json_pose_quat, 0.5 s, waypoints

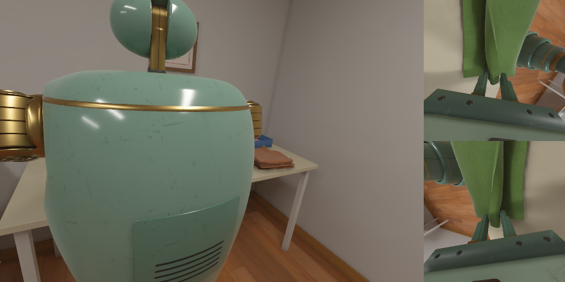R 488 -217 44, -45 -1 -89, 89 3 -45, 26. L 484 38 45, -45 -2 -89, -89 -2 45, 26. Base. Camera -394 134 564, 80 -51 -31, -50 -86 11
{"right": {"position": [0.488, -0.217, 0.044], "rotation": [0.163, -0.675, -0.700, 0.167], "gripper": 0.026}, "left": {"position": [0.484, 0.038, 0.045], "rotation": [0.167, 0.697, -0.679, -0.159], "gripper": 0.026}, "base": [0.000, 0.000, 0.000]}

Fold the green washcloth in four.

{"right": {"position": [0.491, -0.217, 0.057], "rotation": [0.164, -0.675, -0.699, 0.168], "gripper": 0.040}, "left": {"position": [0.486, 0.038, 0.057], "rotation": [0.162, 0.699, -0.680, -0.155], "gripper": 0.040}}
